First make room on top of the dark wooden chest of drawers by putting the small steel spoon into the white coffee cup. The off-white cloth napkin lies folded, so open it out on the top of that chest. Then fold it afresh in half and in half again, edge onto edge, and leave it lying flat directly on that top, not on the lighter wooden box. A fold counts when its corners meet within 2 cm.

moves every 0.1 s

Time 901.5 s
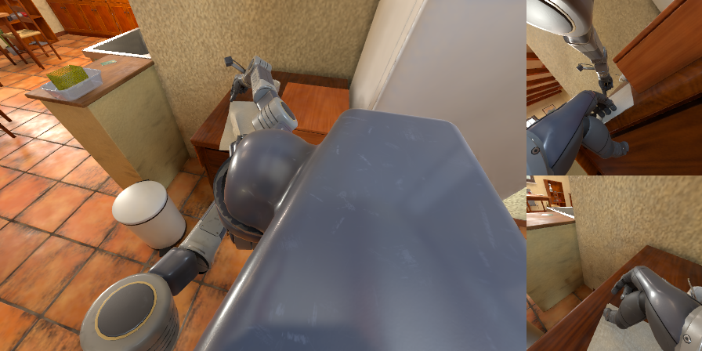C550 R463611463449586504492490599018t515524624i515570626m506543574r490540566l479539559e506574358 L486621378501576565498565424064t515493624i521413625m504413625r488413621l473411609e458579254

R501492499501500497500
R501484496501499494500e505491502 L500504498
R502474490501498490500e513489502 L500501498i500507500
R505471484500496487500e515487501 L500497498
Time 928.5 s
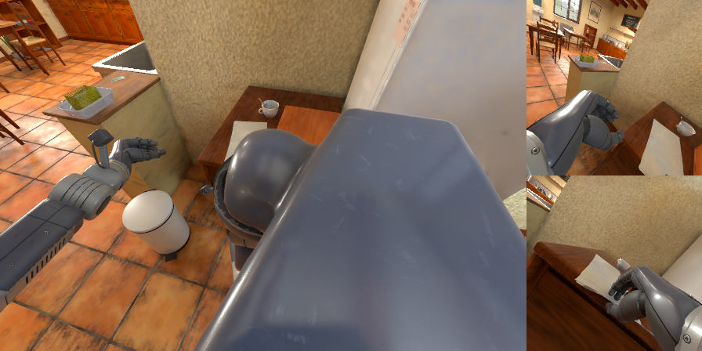C550 R478642379503582558505442582011t515535625i521562625m504560626r487555622l472555609e497627253 L423594355550550570579507439022t515472625i521434625m504435625r488434622l473432609e411556226

R501496500t500505500i500501500m500493499r500494500l501495500
R501495500t500506499m500493499r500494500l501495500
Rt500506499r500495500
Rt500506500i500501500m500493499
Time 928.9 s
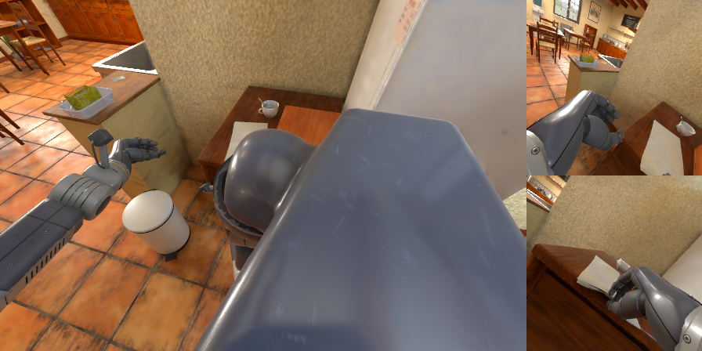C550 R478641379503582558505442582005t515540625i521563625m504556626r487548622l473549609e497628254 L423594355550550570579507439022t515472625i521434625m504435625r488434622l473432609e411556226

Rm500498499
Rt500507499
Rt501508498i500499500m501495498r500505499l500504500
Rt502516494i500493499m501492497l500505500
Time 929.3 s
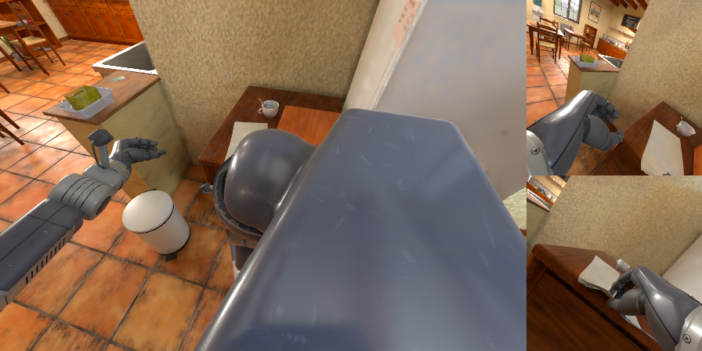C550 R478641379503582558505442582002t515542625i521563625m504557627r487549621l473551609e497628254 L423594355550550570579507439022t515472625i521434625m504435625r488434622l473432609e411556227

Rt503525488i499488496m501488495
Rt503528485i499487495m501487494
hold
Rt503525487i500489496
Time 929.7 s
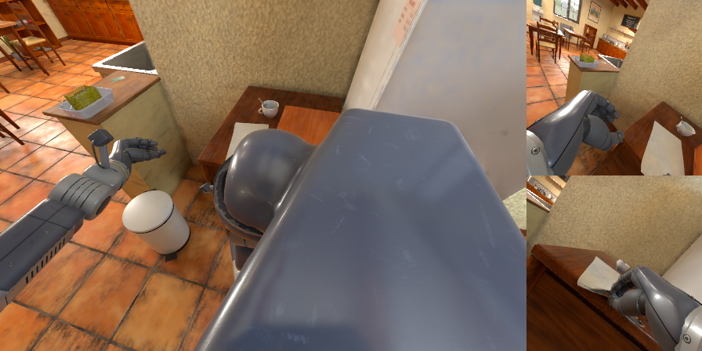C550 R478641379504582558504442581000t516546623i521560624m505556627r487552621l473554609e497628254 L423594355550550570579507439022t515472625i521434625m504435625r488434622l473432609e411556227

hold
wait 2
R500499499
R500497499499500501500
R500493500
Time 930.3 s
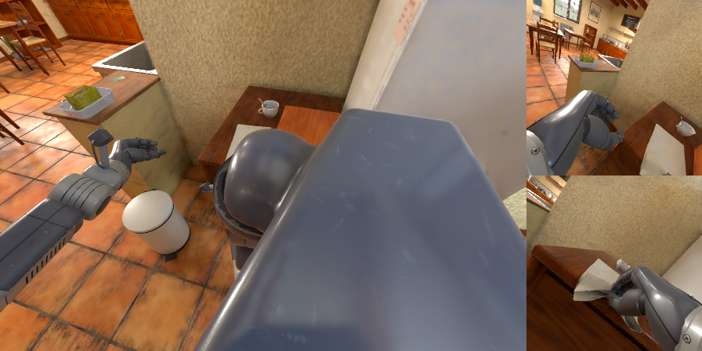C550 R478641379503582557505443582000t516547623i521560624m505556627r487552621l473554609e497628254 L423594355550550570579507439022t515472625i521434625m504435625r488434622l473432609e411556226

R501487502499500501500
R501482504497501500500
R501480505494501500500
R502476508491500501500
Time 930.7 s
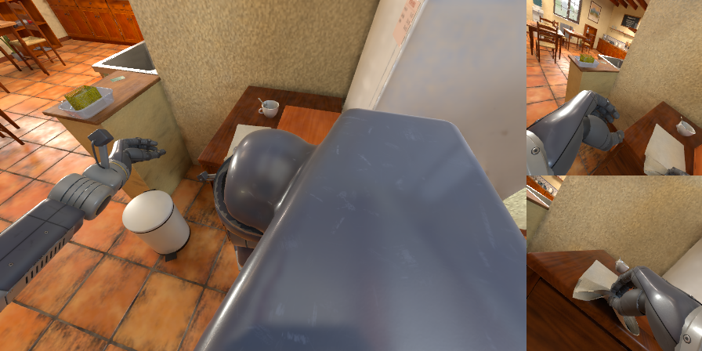C550 R479633381503586551506449586000t516547623i521560624m505555627r487552621l473554609e500631261 L423594355550550570579507439022t515472625i521434625m504435625r488434622l473432609e411556227

R501473512490500501500
R501471517488500501500
R502470520487501501500
R503470523486501501500
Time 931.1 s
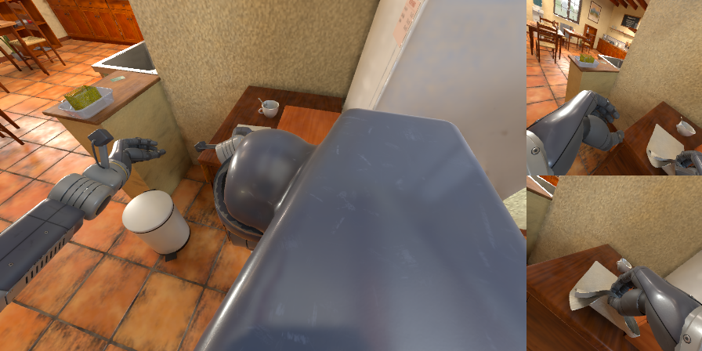C550 R479621389502594535507465593000t516547623i521560624m505555627r487552621l473554609e504634290 L423594355550550570579507439022t515472625i521434625m504435625r488434622l473432609e411556226

R503471526487500501500
R504473528487500501500e508474574
R504476530487501501500
R505479532488501501500
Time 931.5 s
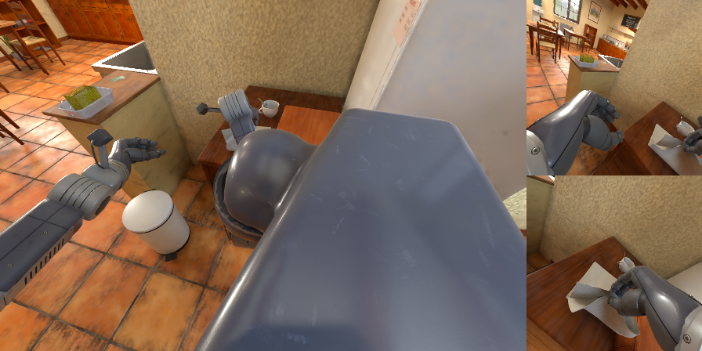C550 R480610401501599515508485599000t516547623i521560624m505555627r487552621l473554609e507624322 L423594355550550570579507439022t515472625i521434625m504435625r488434622l473432609e411555226

R504483532489500501500
R503487528491500501500
R503490522493501501500
R503492514496501500500
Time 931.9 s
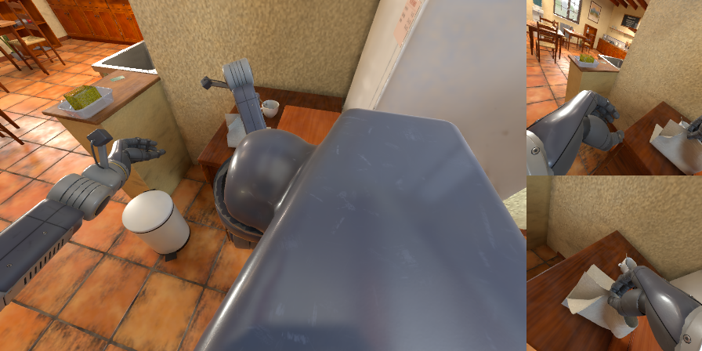C550 R481606413500600501509499600000t516547623i521561624m505555627r487552621l473554609e506612338 L423594354550550570579507439022t515472625i521434625m504435625r488434622l473432609e411555226

R502495508498500500500
R501497503
hold
hold
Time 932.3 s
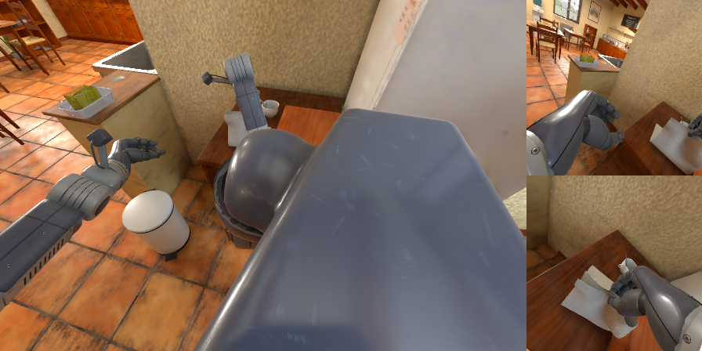C550 R481605414500600500508500600000t516547623i521561624m505555627r487552621l473554609e506609340 L423594354550550570579507439022t515472625i521434625m504435625r488434622l473432609e411555226

hold
hold
hold
R501500498
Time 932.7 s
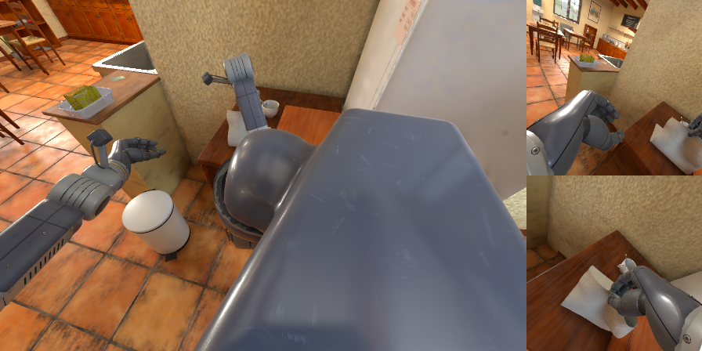C550 R481605414500600500508500600000t516547623i521561624m505555627r487552621l473554609e506609340 L423594354550550570579507439022t515472625i521434625m504435625r488434622l473432609e411555226

hold
hold
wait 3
R501501502499499501500
R502503506497497501500
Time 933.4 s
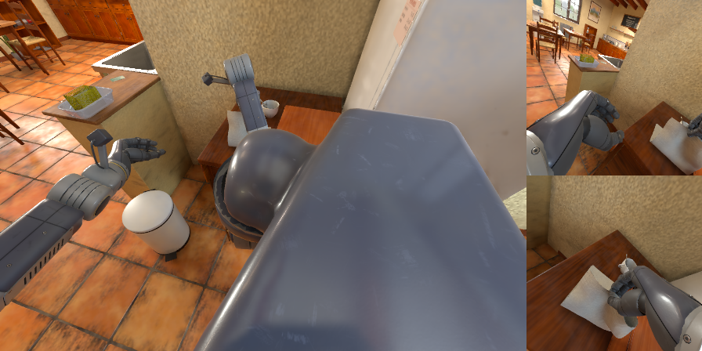C550 R481606415499600500508500600000t516547623i521561624m505555627r487552621l473554609e506609340 L423594354550550570579507439022t515472625i521434625m504435625r488434622l473432609e411555226

R504506513496495501500
R505509519495493502500
R505511521494493502500
R504513521494493502500
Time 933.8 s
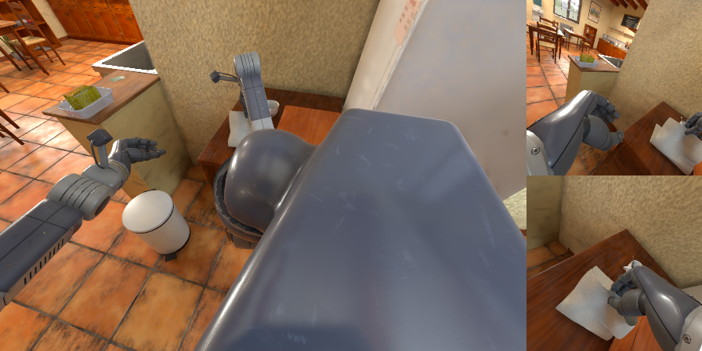C550 R483610422498600491499509600000t516547623i521561624m505555627r487552621l473554609e506605344 L423594354550550570579507439022t515472625i521434625m504435625r488434622l473432609e411555226

R504516520494493502500e503485510
R504517518495495501500
R504514515496496500500
R502512512497497501500
